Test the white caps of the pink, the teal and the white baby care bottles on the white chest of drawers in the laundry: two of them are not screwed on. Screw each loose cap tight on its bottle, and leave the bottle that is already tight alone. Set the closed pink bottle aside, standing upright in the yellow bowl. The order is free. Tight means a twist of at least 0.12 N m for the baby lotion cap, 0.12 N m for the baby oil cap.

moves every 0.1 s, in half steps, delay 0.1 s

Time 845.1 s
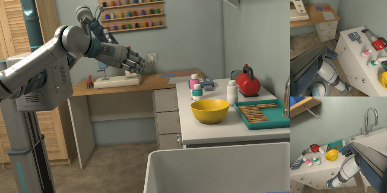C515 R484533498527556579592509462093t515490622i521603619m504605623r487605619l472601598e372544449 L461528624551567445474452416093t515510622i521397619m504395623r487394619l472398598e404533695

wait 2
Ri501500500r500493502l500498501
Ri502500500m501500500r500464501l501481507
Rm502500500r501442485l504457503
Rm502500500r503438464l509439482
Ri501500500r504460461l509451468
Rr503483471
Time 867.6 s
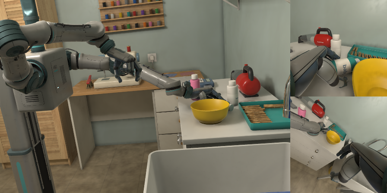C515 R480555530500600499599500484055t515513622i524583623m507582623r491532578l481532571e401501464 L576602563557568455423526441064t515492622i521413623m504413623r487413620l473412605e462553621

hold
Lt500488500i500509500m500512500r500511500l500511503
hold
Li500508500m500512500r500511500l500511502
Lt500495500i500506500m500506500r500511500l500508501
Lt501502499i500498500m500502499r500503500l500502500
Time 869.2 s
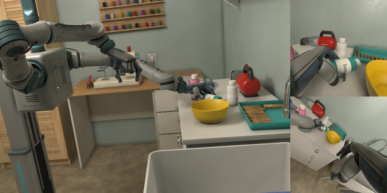C515 R480555530500600500599500484055t515513622i524583623m507582623r491532578l481532571e401501464 L566598573553569450418526450041t515481622i521424623m504427624r487432620l473431607e460547646

L449502525498546500500
L456502512500548502500
L462504505500548502500
L470504503500542500500
L479510503500528500500
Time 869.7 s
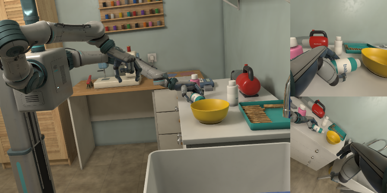C515 R480555530500600500599500484055t515513622i524583623m507582623r491532578l481532571e401501464 L553598578527568432404526487041t515481622i521424623m504427624r487432620l473431607e453545661

L487516501500516500500
L496522501
L500516502
hold
Lt501474492r500503499
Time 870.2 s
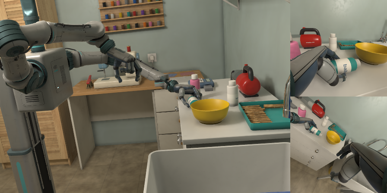C515 R480555530500600499599500484055t515513622i524583623m507582623r491532578l481532571e401501464 L551602578520569430403526497041t515481622i521424623m504427624r487432620l473431607e453548661

hold
hold
L500500498t500486497i500507499m500506498r500501500
Lt500499500i500499500m500499500r500499500
Lt500502500i500498500m500498500r500497500l500498500
Lt500504500i500496500m500496500r500495500l500495500
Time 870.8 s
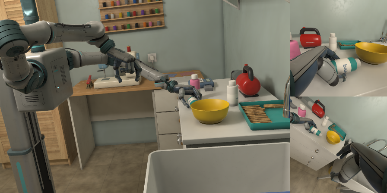C515 R480555530500600499599500484055t515513622i524583623m507582623r491532578l481532571e401501464 L551602578520568430404526497044t515483622i521423623m504426624r487432620l473431607e453548661

Lt500508499i500491499m500488499r500485500l501487499
Lt501514499i500487499m500483499r501484500l500483497
Lt500509500i500491500m500488499r500484500l500486497
Lt500503500i500497500l499491497
Lm501500500
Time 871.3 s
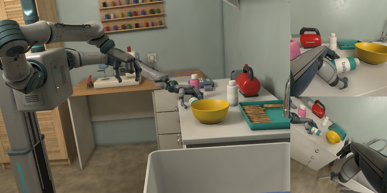C515 R480555530500600499599500484055t515513622i524583623m507582623r491532578l481532571e401501464 L551602578520568430404526497071t515496622i521410622m504410623r487413620l473413605e453548661

Lm500501500
L500498498504500501500m500501500
L499496494516498504500
L499492485530494505500
L499488479542492506500e526384426
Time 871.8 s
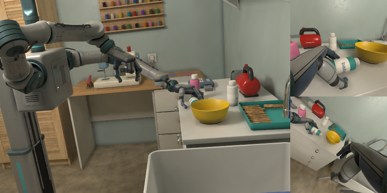C515 R480555530500600499599500484055t515513622i524583623m507582623r491532578l481532571e401501464 L550602577520574436403525498068t515494622i521411623m504411623r487410620l472410604e456537656

L500488482550490506500
L502492484554490507500
L505490489554488507500e493400338
L507488487552488504500e485442355
L504496484552488504500e485480379
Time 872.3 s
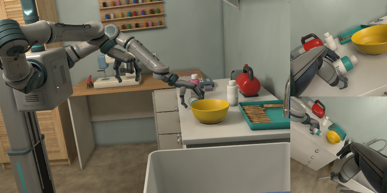C515 R480555530500600499599500484055t515513622i524583623m507582623r491532578l481532571e401501464 L551600575520596478402520499068t515494622i521411623m504411623r487410620l472410604e457511621

L500504482554488507500
L501510480554490507500
L500514482554490507500
L500514484548490507500
L500512484537492507500
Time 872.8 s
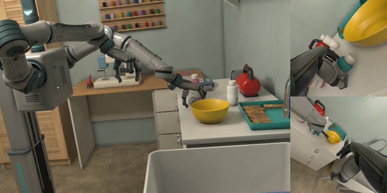C515 R480555530500600499599500484055t515513622i524583623m507582623r491532578l481532571e401501464 L551601573515596524401516497068t515494622i521411623m504411623r487410620l472410604e456516603

L500508490524496504500
L499504496512498501500
hold
hold
hold
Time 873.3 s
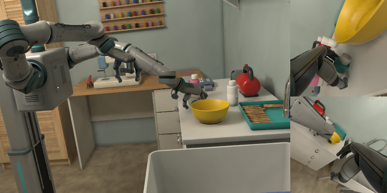C515 R480555530500600499599500484055t515513622i524583623m507582623r491532578l481532571e401501464 L551602572511590543401514496068t515494622i521411623m504411623r487410620l472410604e455526594

Lt500491500i500513500m500511500r500509500l500509503
Lt500490500i500515500m500512500r500510500l500511503
Lt500491500i500513500m500512500r500510499l500511503
Lt500494500i500511500m500512500r500511499l501511502
Lt500502500i500501500m500502500l501506501
Lt501491499i500506499m500501499
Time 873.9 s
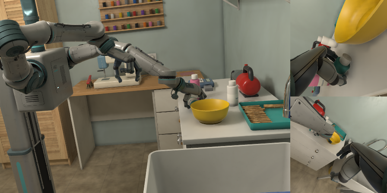C515 R480555530500600499599500484055t515513622i524583623m507582623r491532578l481532571e401501464 L551602572511590543401514496046t515486622i521425623m504424623r487422619l472423607e455526594

Lt502477495i500510498m500502498
Lt502473494i499513498m500506498
L500492500i499514498r501504500
L500474500t502473493i499520497m501512498l500505500e502484519
L501458504491496496500t502473492i500521496m501513498r501505499l500506500
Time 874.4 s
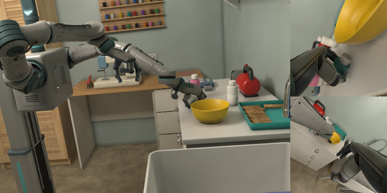C515 R480555530500600499599500484055t515513622i524583623m507582623r491532578l481532571e401501464 L551602572511590543401514496043t516483622i521425623m504424622r487427619l473426608e456524596

L501450515472488487500t501472492r500505499
L497454520457484482500t501471491
L495462521450480478500
L495474521447478479500
L497480522445478479500
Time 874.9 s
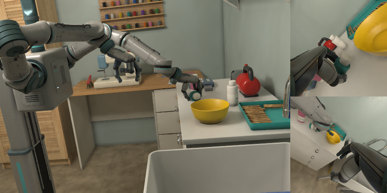C515 R480555530500600499599500484055t515513622i524583623m507582623r491532578l481532571e401501464 L551591575521597514406524477042t516484622i521427623m504427623r487429619l473432608e453508608

L499484522446478477500
L499488522446476477500
L501494521445476479500
L502500519447476479500
L504502517448476477500
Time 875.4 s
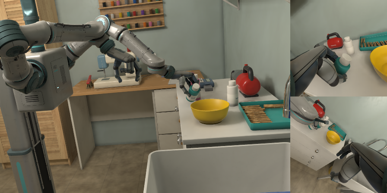C515 R480555530500600500599500484055t515513622i524583623m507582623r491532578l481532571e401501464 L552587580543586473419523446042t516484622i521427623m504427623r487429619l473432608e452503619

L507506516446476477500
L507510514446478477500
L507510514448478477500
L505510512455480481500t500470491m500510497
L504506507467486484500
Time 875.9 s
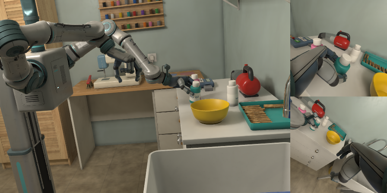C515 R480555530500600499599500484055t515513622i524583623m507582623r491532578l481532571e401501464 L554588583567554449437505423042t516484622i521427623m504427623r487429619l473432608e457512631

L503504505478490489500
hold
hold
hold
L496500499500512500500
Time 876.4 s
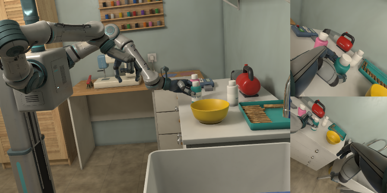C515 R480555530500600499599500484055t515513622i524583623m507582623r491532578l481532571e401501464 L555589583573542446441498419042t515484622i521427623m504426623r487428619l473432608e458515632

L495500497500526500500
L493502496500540500500
L489504493500550500500
L487508493502554499500
L491510494502554499500
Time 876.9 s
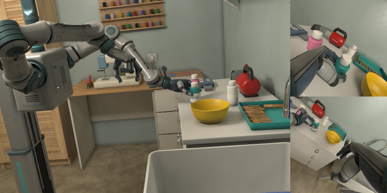C515 R480555530500600499599500484055t515513622i524583623m507582623r491532578l481532571e401501464 L553590581552542426418499442042t515484622i521427623m504426623r487428619l473432608e456520647

L495512497500550500500
L499514504500542500500
L502516509502526499500
L502516511502512499500
L500510502
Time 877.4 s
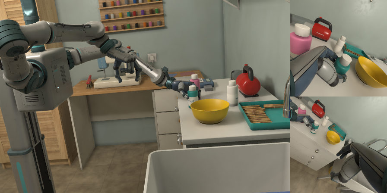C515 R480555530500600499599500484055t515513622i524583623m507582623r491532578l481532571e401501464 L551593579523543413403500475042t515484622i521427623m504426623r487428619l473432608e453537661

hold
hold
hold
Lt501477494i499514498m500508498r501503500
Lt500492499i500505500m500503500r500501500
Lt500501500i500499500m500499500r500499500l500499500
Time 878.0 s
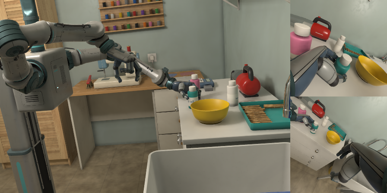C515 R480555530500600499599500484055t515513622i524583623m507582623r491532578l481532571e401501464 L551593580521543412403501477044t516485622i522426623m504426624r488428619l473432608e453540662

Lt500503500i500497500m500497500r500497500l500496500
Lt499504499i500495499m500495499r500495500l500495500
Lt499514499i500483499m500484499r500482500l500483497
L500500500t499514499i500482498m500483499r500481500l499479495
Lt500508500i499487499
Lt500501500i499496499m500495500l500490497
